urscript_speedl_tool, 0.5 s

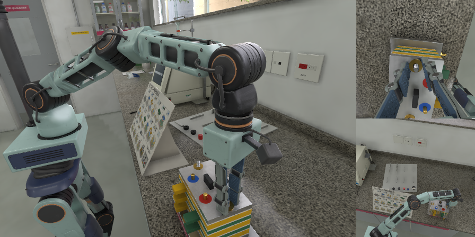R 85 335 311, -1 100 1, -76 0 -65, 26. Base. Camera 498, -3 41 91, 100 7 0

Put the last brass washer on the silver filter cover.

speedl(in_tool([0.000, 0.000, 0.000, 0.00, 0.00, 0.00]), a=5)
rq_move(186)
set_base([0.000, 0.000, 0.000])
